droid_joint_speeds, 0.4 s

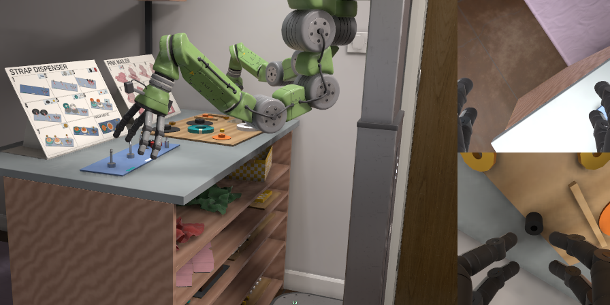R joints 36 44 15 49 145 106 60, 613 -599 57, 26 -22 -94, 65 76 0, 33, tips 19 -25 147, 18 24 147, -18 25 147, -18 -25 147. L joints 45 -13 70 73 131 134 -129, 425 540 133, 30 30 -91, 82 -57 8, 126, tips 18 74 147, 18 -74 147, -18 -74 147, -18 74 147. Torso joints 669. Base. Camera -260 1703 449, 34 -91 -24, -93 -36 3

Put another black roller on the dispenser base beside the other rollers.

[0.01, -0.01, -0.08, -0.02, 0.10, -0.15, 0.07, 0.82, 0.000, 0.014, 0.000, 0.000, -0.013, 0.000, 0.000, -0.015, -0.002, 0.000, 0.016, -0.001, 0.00, 0.00, 0.00, 0.00, 0.00, 0.00, 0.00, 0.00, 0.000, 0.000, 0.000, 0.000, 0.000, 0.000, 0.000, 0.000, 0.000, 0.000, 0.000, 0.000, 0.000, 0.000, 0.000, 0.000]
